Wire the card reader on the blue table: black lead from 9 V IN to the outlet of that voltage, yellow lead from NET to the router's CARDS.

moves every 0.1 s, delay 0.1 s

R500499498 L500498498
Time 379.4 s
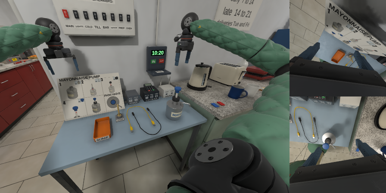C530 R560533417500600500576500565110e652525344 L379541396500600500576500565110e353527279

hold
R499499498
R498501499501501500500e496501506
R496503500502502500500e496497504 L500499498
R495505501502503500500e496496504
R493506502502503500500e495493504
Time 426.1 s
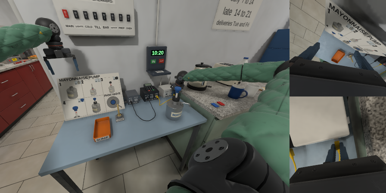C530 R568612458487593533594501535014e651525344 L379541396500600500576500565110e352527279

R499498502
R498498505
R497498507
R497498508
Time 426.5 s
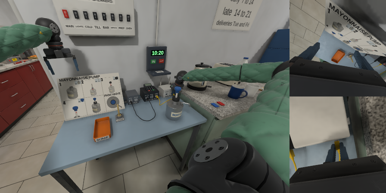C530 R567612460487594532594501535014e651527346 L379541396500600500576500565110e352527279

hold
R498498504
hold
hold
R500498501
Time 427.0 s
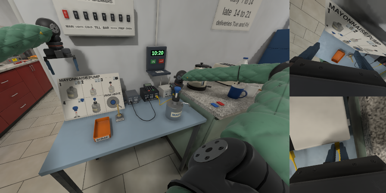C530 R567612460488594532594501535014e650528347 L379541397500600500576500565110e352527280

R501498499
hold
hold
hold
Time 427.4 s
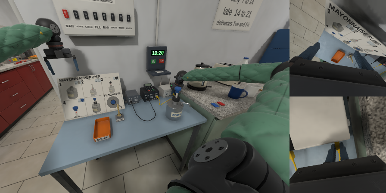C530 R567612460487594533594501535014e651527346 L379541396500600500576500565110e353527279

R499498499
hold
hold
R500498498500500500520
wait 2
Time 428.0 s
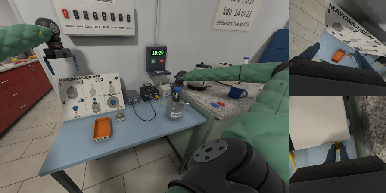C531 R567612460487593533594501535017e651526345 L379541396500600500576500565110e352527279

hold
R500493498
R501484495
R498475490501500500508
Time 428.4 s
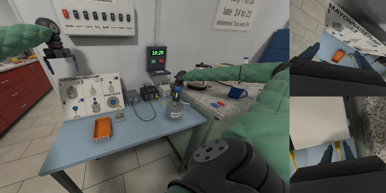C531 R567610459487593533594501535034e651525344 L379541396500600500576500565110e352527279

R493469483
R487465478500500500509
R483462476
R480463475499500500508
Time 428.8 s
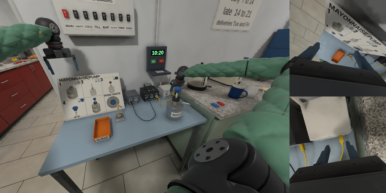C530 R563598452487593534594500535051e652519339 L379541396500600500576500565110e352527279

R479464475
R479464476500499500509
R479463475e499503503
R480465476
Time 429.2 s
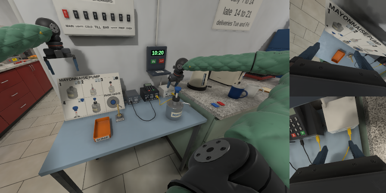C530 R553581440487593533594500535068e653515336 L379541396500600500576500565110e353527279

R482469479
R486474483
R491481487
R495487492500500500503
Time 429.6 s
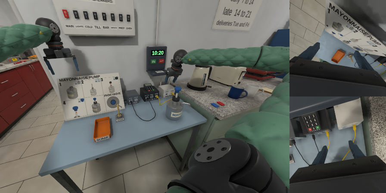C530 R548571434487593533594500535068e653514336 L379541396500600500576500565110e353527279

R498493496
R499497498
hold
hold
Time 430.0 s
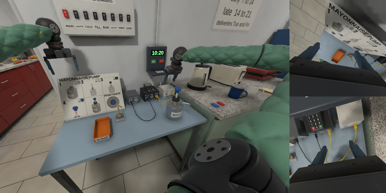C530 R547569433487593533594500535071e653514336 L379541396500600500576500565110e353527279

hold
hold
hold
hold
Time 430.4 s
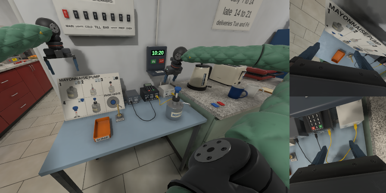C530 R547569433487593533594500535071e653514336 L379541396500600500576500565110e353527279

hold
hold
hold
hold
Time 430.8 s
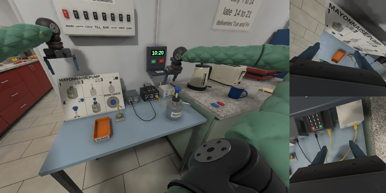C530 R547569433487593533594500535071e653514336 L379541396500600500576500565110e353527279

done
